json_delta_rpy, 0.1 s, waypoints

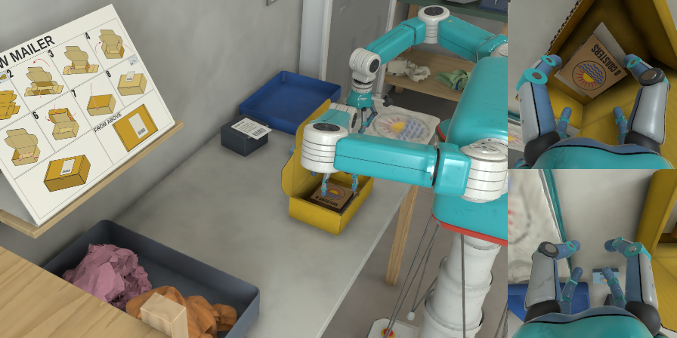R 425 -216 932, -1 0 -100, 78 62 -1, 50, tips 0 -32 123, 32 0 123, 0 32 123, -32 0 123. L 408 33 891, 2 -6 -100, 10 99 -5, 109, tips 0 62 123, 61 0 123, 0 -61 123, -61 0 124. Base. Camera 49 1289 1868, 35 -73 -59, -90 -44 1

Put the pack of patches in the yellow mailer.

{"right": {"position": {"x": -0.1, "y": 0.0, "z": 0.1}, "rotation": {"roll": 0.0, "pitch": -0.1, "yaw": 0.3}, "grip": 0.39, "thumb": {"thumb_x": 0.0, "thumb_y": 0.5, "thumb_z": -0.3}, "index": {"index_x": -0.2, "index_y": 0.0, "index_z": -0.2}, "middle": {"middle_x": 0.0, "middle_y": 0.6, "middle_z": 0.1}, "ring": {"ring_x": -0.1, "ring_y": 0.0, "ring_z": -0.1}}, "left": {"position": {"x": 0.1, "y": 0.4, "z": 21.1}, "rotation": {"roll": 0.3, "pitch": 0.1, "yaw": 0.5}, "thumb": {"thumb_x": 0.0, "thumb_y": 0.7, "thumb_z": -0.1}, "index": {"index_x": 1.0, "index_y": 0.0, "index_z": -0.1}, "middle": {"middle_x": 0.0, "middle_y": -0.5, "middle_z": -0.1}, "ring": {"ring_x": -0.4, "ring_y": 0.0, "ring_z": -0.1}}}
